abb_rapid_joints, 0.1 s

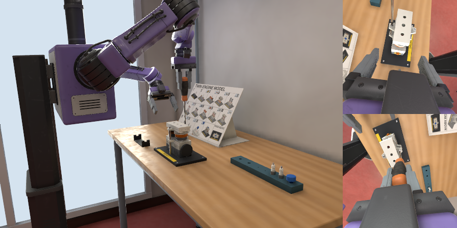R joints 128 18 65 94 -25 -94 11, 463 -20 300, -1 0 -100, 99 -15 -1, 29. L joints 90 66 80 120 -45 -56 -38, 429 101 186, -1 -71 -71, -100 2 0, 94. Torso joints 797. Base. Camera -106 -1070 416, 43 88 -19, 90 -44 -4
T_ROB_R: MoveAbsJ [128.3,17.7,65.1,94.2,-25.3,-94.0,11.4], vmax, fine, tool0;
T_ROB_R: g_MoveTo 28.9;
T_ROB_L: MoveAbsJ [90.2,65.9,79.8,119.8,-45.5,-56.2,-37.5], vmax, fine, tool0;
T_ROB_L: g_MoveTo 93.5;
Set_torso [796.5];
Set_base [0.0,0.0,0.0];

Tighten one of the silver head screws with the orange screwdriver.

T_ROB_R: MoveAbsJ [120.6,20.3,74.0,94.1,-29.9,-102.0,-19.3], vmax, fine, tool0;
T_ROB_R: g_MoveTo 1.4;
T_ROB_L: MoveAbsJ [90.2,65.9,79.8,119.8,-45.4,-56.2,-37.5], vmax, fine, tool0;
Set_base [-0.1,0.0,0.0];
